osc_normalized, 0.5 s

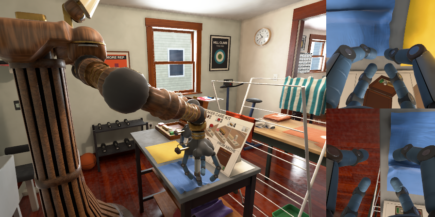R 460 -573 66, -2 -15 -99, 76 64 -11, 69, tips 0 -45 179, 45 0 179, 0 44 179, -45 0 179. L 583 -353 56, 1 2 -100, -65 76 1, 27, tips 0 23 178, 23 0 179, 0 -24 179, -24 0 179. Base. Camera -6 -1088 539, 47 86 -22, 87 -49 -3

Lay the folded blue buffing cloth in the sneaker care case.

[0.047, -0.027, 0.003, -0.023, 0.000, 0.000, 0.29, 0.000, 0.000, 0.000, 0.000, 0.000, 0.000, 0.000, 0.000, 0.000, 0.000, 0.000, 0.000, -0.470, 0.263, 0.056, 0.192, -0.023, -0.001, 0.72, 0.000, 0.000, 0.000, 0.000, 0.000, 0.000, 0.000, 0.000, 0.000, 0.000, 0.000, 0.000, 0.000, 0.000, 0.000]
